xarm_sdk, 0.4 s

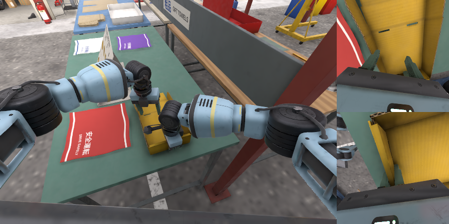R 464 10 815, 0 1 -100, 92 38 0, 9. L 595 108 885, 1 -11 -99, -5 -99 11, 70. Base. Camera 142 3 1395, 67 3 -75, 5 -100 0
right.set_servo_cartesian([464.1, 10.2, 815.0, 180.0, -0.4, 112.4])
right.set_gripper_position(73)
left.set_servo_cartesian([594.6, 108.0, 884.8, 173.5, -0.9, -3.0])
left.set_gripper_position(543)
base.move(0.0, 0.0, 0.0)

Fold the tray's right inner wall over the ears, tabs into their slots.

right.set_servo_cartesian([463.2, 10.2, 802.0, 180.5, -0.5, 112.4])
right.set_gripper_position(53)
left.set_servo_cartesian([595.9, 108.3, 885.1, 173.5, -0.9, -2.9])
base.move(0.1, 0.2, 0.0)
